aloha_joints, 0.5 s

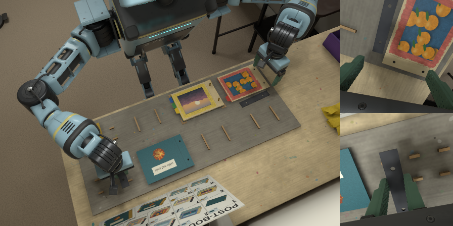R joints 126 55 -91 89 -88 92 34, 567 -361 68, 0 -1 -100, 0 -100 1, 25. L joints 126 65 -82 123 -83 98 -24, 430 298 109, 0 0 -100, -99 -13 0, 102. Torso joints 321. Base. Camera 847 -250 954, -43 14 -89, 39 92 -4
[2.195, 1.135, -1.425, 2.144, -1.447, 1.717, -0.424, 0.93, 2.203, 0.953, -1.594, 1.546, -1.543, 1.600, 0.596, 0.23, 0.321, 0.000, 0.000, 0.000]

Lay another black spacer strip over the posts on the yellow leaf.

[2.191, 1.135, -1.427, 2.143, -1.450, 1.714, -0.424, 0.93, 2.207, 0.801, -1.590, 1.803, -1.520, 1.592, 1.006, 0.00, 0.323, 0.000, 0.000, 0.000]
